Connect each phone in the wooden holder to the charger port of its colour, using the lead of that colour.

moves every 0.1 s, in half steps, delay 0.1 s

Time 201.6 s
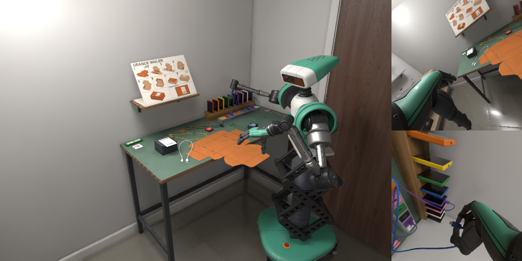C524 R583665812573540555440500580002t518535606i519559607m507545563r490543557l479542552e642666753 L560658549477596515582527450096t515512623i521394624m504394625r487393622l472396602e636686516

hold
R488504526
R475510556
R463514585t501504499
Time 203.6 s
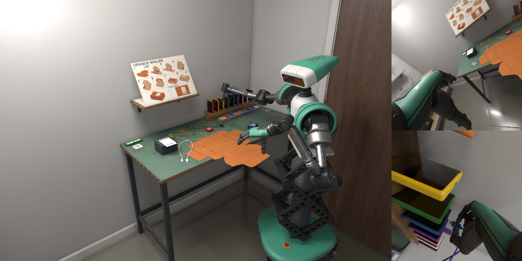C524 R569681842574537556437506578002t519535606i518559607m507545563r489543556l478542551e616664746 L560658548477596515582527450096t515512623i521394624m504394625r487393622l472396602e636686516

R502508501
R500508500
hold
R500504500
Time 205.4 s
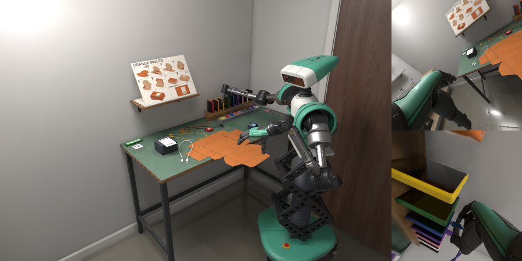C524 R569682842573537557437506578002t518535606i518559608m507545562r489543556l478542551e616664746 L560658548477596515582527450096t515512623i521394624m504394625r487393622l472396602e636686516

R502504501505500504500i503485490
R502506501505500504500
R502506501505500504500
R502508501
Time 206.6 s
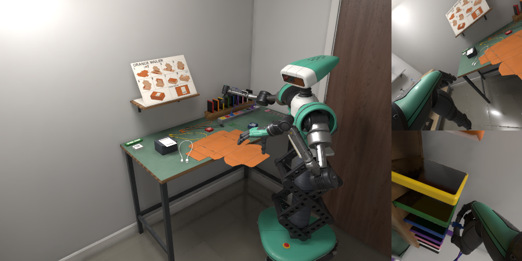C524 R569683842572537558437500578001t517536606i520559608m507545562r489543556l478542551e618665746 L560658548477596515582527450096t515512623i521394624m504394625r487393622l472396602e636686516

R502508501t504518489i502482488
R502512501t506525483i504477482
R502514501t506526482i504476481
R500516503
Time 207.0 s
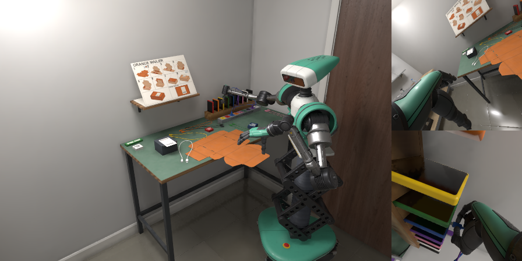C524 R569683842572537558437500578001t516536606i519559608m507545562r489543556l478542551e618666746 L560658548477596515582528450096t515512623i521394624m504394625r487393622l472396602e636686516

R500518503
R499516502
hold
hold
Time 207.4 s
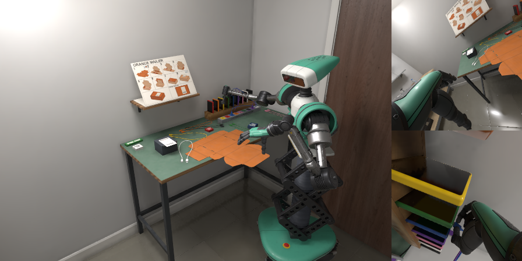C524 R569684842572537558437500578001t516536607i519559608m507545562r489543556l478542551e618666746 L560658548477596515582528450096t515512623i521394624m504394625r487393622l472396602e636686516

hold
R497508500t507527480
hold
Rt507525481i505477483
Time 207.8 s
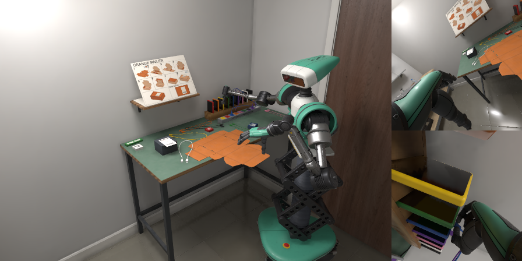C524 R569685842572537558437500578001t516536607i519559608m507545562r489543556l478542551e618666746 L560658548477596515582528450096t515512623i521394624m504394625r487393622l472396602e636686516

R499502502t506522485i504481486r500501499
R500496500498500499500t506519488i503483489
R498486499495500496500t505517489i503485491
R497478498490500493500t504516490i502487492
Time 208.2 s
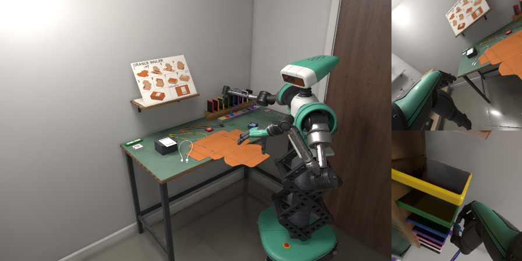C524 R569683842573538558437502578001t519535607i519558607m507545562r489543556l478542551e618665746 L560658548477596515582527450096t515512623i521394624m504394625r487393622l472396602e636686516

R497474498t502513492i502489494
R498474499t500508495i500493496
R500484500t500506496i496495497
hold
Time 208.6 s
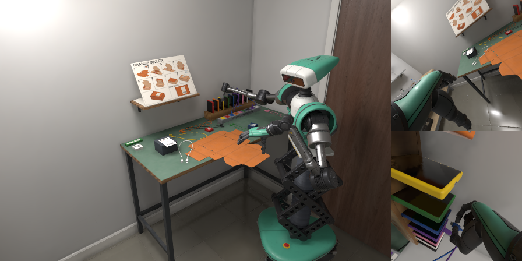C524 R569679842574538556437506578002t520535607i519558607m507545562r489543556l478542551e616663746 L560658548477596515582527450096t515512623i521394624m504394625r487393622l472396602e636686516

Ri500496498
R500498500
hold
hold
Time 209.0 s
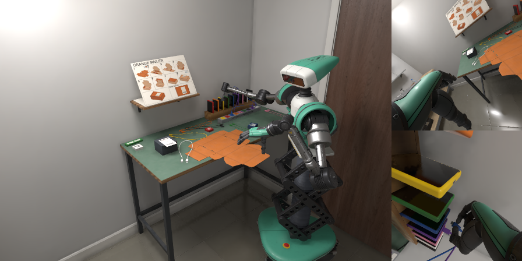C524 R569679842574537556437506578002t520535607i518559607m507545562r489543556l478542551e616663746 L560658548477596515582527450096t515512623i521394624m504394625r487393622l472396602e636686516

Rt500506497
R501498498i501496498
R506482492
R514466485t500505497
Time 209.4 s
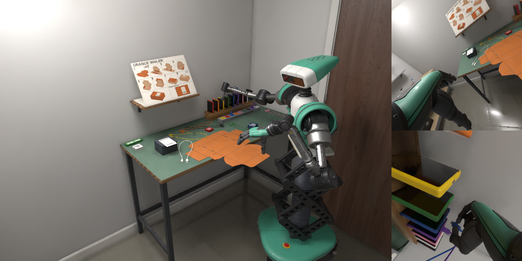C524 R569677841574537556437506578002t520535607i519559608m507545562r489543556l478542551e617663747 L560658548477596515582527450096t515512623i521394624m504394625r487393622l472396602e636686516

R527462478495502506500
R539468472491504516500i500497498
R553488470487508528500t500506497i501496498
R561510468482510534500t500507496i501495497
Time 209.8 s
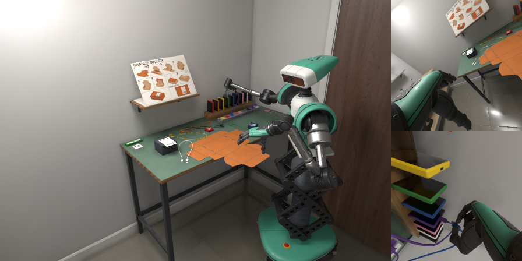C524 R577672836570548552439504579002t520535606i518559607m507545562r489543556l478542551e629664751 L560658548477596515582527450096t515512623i521394624m504394625r487393622l472396602e636686516

R564522468478510539500t500508496i501494497
R565526467479510542500i501493496
R571530466478512543500t500509495i501492496
R579536465475512546500t500510495
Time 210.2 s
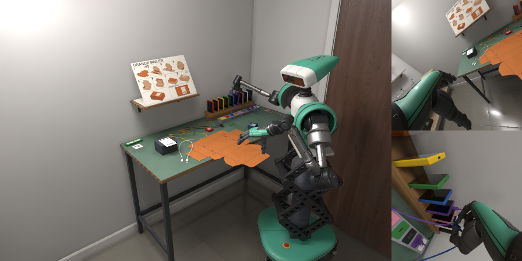C524 R589678828555574540443498582002t520535606i518559607m507545562r489543556l478542551e646672751 L560658548477596515582527450096t515512623i521394624m504394625r487393622l472396602e636686516

R589540465474514551500
R595542464473516552500t499510495i502491496
R596544462470516553500
R594546461470514553500
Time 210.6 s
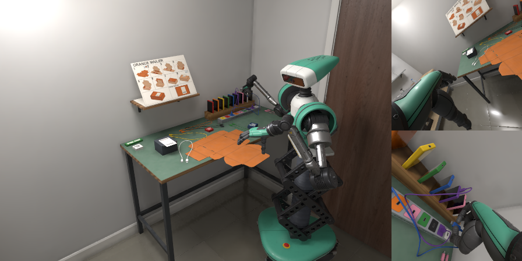C524 R607687819525595520453494588001t519536607i519559608m507545562r489543556l478542551e653691739 L560658548477596515582527450096t515512623i521394624m504394625r487393622l472396602e636686516

R593548460472514551500
R593548460472514551500
R591548459472514554500
R586552459473514552500
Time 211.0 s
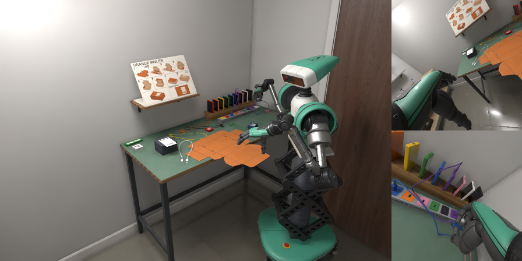C524 R625696810488599500463495593001t518536607i519559608m507545562r489543556l478542551e654703726 L560658548477596515582527450096t515512623i521394624m504394625r487393622l472396602e636686516

R572560461475512546500
R537574468480508533500
R500586473487504520500
R471590478
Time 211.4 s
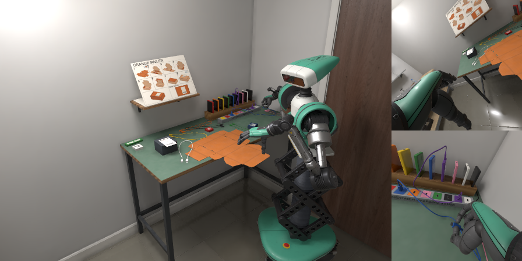C524 R633710803462592489470499595001t517536606i519559608m507545562r489543556l478542551e650709715 L560658548477596515582527450096t515512623i521394624m504394625r487393622l472396602e636686516

R458584483498502503500t501507496i501493496
R460568487t501504498i500495498
R467550490
R479530494m500500501r500500501l500500501
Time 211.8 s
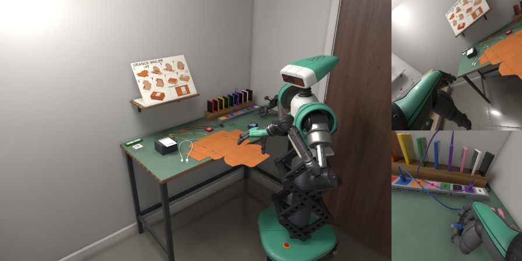C524 R625725800461591488471500596001t518536607i519559609m507545562r489543556l478542551e647712706 L560658548477596515582527450096t515512623i521394624m504394625r487393622l472396602e636686516

R488518496
R492512497t500506497i501495497
Rt500507497i501494496
Rt500508497i501493496r500500499l501500500
